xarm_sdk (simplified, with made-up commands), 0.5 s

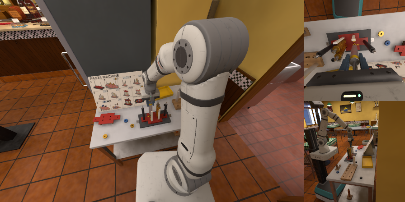R 455 138 178, 0 0 -100, -17 99 0, 28. Base. Camera 3 147 721, 66 -3 -75, -4 -100 0
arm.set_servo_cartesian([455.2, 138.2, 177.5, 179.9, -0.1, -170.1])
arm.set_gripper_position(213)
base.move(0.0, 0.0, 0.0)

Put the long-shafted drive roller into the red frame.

arm.set_servo_cartesian([455.0, 138.1, 152.2, 179.9, 0.0, -170.1])
arm.set_gripper_position(151)
base.move(-0.1, 0.0, 0.0)
